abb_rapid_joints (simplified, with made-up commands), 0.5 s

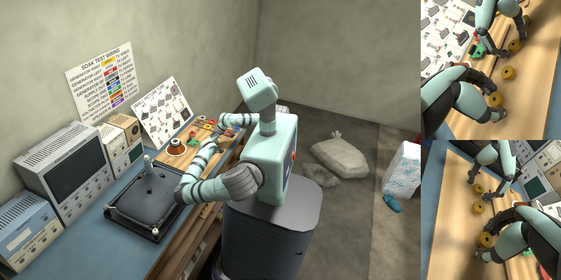R joints 9 56 -15 124 79 -72 11, 393 -243 804, 0 0 -100, 68 73 0, 33, tips 13 16 104, 20 62 105, 5 62 105. L joints 59 11 -68 99 49 -92 81, 398 -131 804, 0 0 -100, -79 61 0, 33, tips 12 -17 104, 20 -63 105, 6 -63 105. Torso joints 224. Base. Camera -99 873 1868, 32 -71 -63, -91 -41 0
T_ROB_R: MoveAbsJ [8.9,55.6,-15.2,124.0,78.9,-71.9,10.5], v10, fine, tool0;
T_ROB_R: g_MoveTo 33.1;
T_ROB_R: Set_thumb [12.5,16.3,104.4];
T_ROB_R: Set_index [20.2,61.9,105.0];
T_ROB_R: Set_middle [5.3,62.1,104.7];
T_ROB_L: MoveAbsJ [59.0,11.2,-68.1,99.4,49.0,-91.6,80.7], v10, fine, tool0;
T_ROB_L: g_MoveTo 33.4;
T_ROB_L: Set_thumb [12.1,-16.6,104.4];
T_ROB_L: Set_index [19.6,-62.7,105.1];
T_ROB_L: Set_middle [5.7,-62.5,105.2];
Set_torso [223.6];
Set_base [0.0,0.0,0.0];

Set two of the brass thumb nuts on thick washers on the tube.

T_ROB_R: Set_thumb [12.6,16.4,104.4];
T_ROB_R: Set_index [19.4,61.8,105.0];
T_ROB_L: MoveAbsJ [58.9,11.5,-68.0,99.7,49.0,-91.6,80.6], v10, fine, tool0;
T_ROB_L: g_MoveTo 33.6;
T_ROB_L: Set_thumb [12.2,-16.5,104.4];
T_ROB_L: Set_index [19.9,-63.3,105.2];
Set_base [0.0,0.1,0.0];
